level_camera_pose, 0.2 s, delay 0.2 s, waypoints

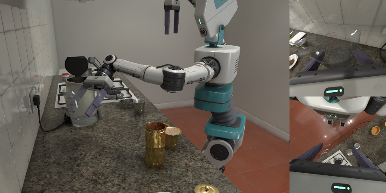R 154 62 1350, 0 100 0, -46 0 -89, 128. L -256 334 815, -44 59 -67, -78 13 62, 115. Camera 492, 0 32 95, 100 0 0
R539515587500600500454500411128 L436583454456559433422513562115

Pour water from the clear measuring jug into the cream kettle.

L438589446461559429415506552105
